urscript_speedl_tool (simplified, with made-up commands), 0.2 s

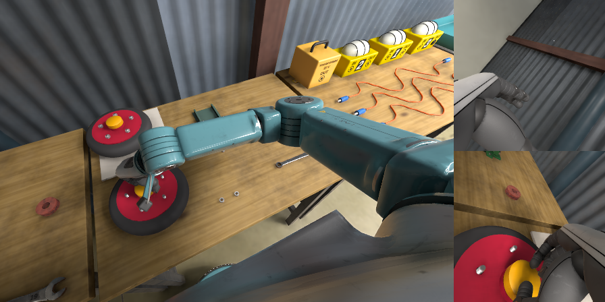R -221 460 217, -1 100 0, -94 -1 34, 12, tips 17 28 104, 18 66 106, 6 43 74. L -552 -97 72, -34 -2 94, 90 26 34, 96, tips 15 12 123, 21 -106 124, 4 -106 125. Base. Head -25 54. Camera 534, 0 81 59, 100 0 0

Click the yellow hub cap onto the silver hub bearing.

right: speedl(in_tool([-0.001, -0.002, 0.009, 0.00, 0.00, 0.00]), a=5)
right: rq_move(216)
right: set_thumb([0.004, 0.000, 0.005])
right: set_index([0.004, 0.005, 0.001])
right: set_middle([0.000, 0.000, 0.000])
left: speedl(in_tool([0.000, 0.000, 0.000, 0.00, 0.00, 0.00]), a=5)
left: rq_move(0)
left: set_thumb([0.000, 0.000, 0.000])
left: set_index([0.000, 0.000, 0.000])
left: set_middle([0.000, 0.000, 0.000])
set_base([0.000, 0.000, 0.00])
set_head([0.00, 0.00])
